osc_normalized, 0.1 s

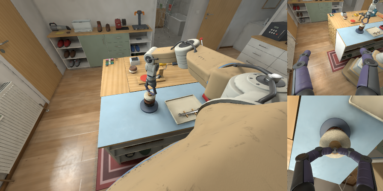R 428 -433 1011, 0 -1 -100, -100 9 0, 12, tips 0 -15 129, 0 13 130. L 296 491 1345, 55 -66 -51, -73 -67 8, 126, tips 0 75 146, 0 -74 147. Base. Head -42 48. Camera 56 -25 1584, 50 -46 -74, -67 -74 1

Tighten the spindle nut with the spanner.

[-0.003, 0.001, -0.001, 0.004, 0.001, -0.324, 1.00, 0.000, 0.000, 0.000, 0.000, 0.000, 0.000, 0.000, 0.000, 0.000, 0.000, 0.000, 0.000, -1.00, 0.000, 0.000, 0.000, 0.000, 0.000, 0.000, 0.000, 0.000, 0.000, 0.000, 0.000]
